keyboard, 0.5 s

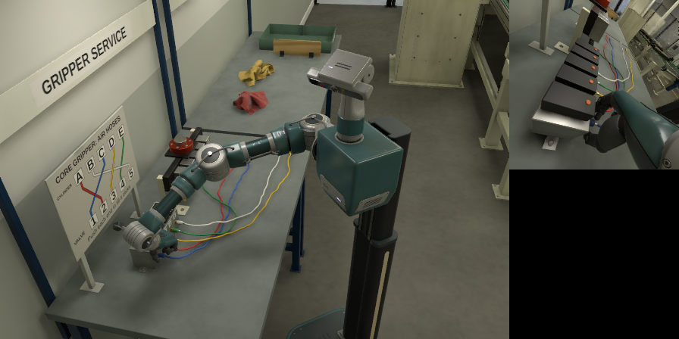R -358 1114 1074, -8 100 5, 48 0 88, 29, tips 15 25 124, 24 69 125, 6 69 125, -10 40 66, -22 40 59. Base. Camera 1164, -2 58 81, 100 4 0

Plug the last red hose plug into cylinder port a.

> w1 x1 little 1 0 1
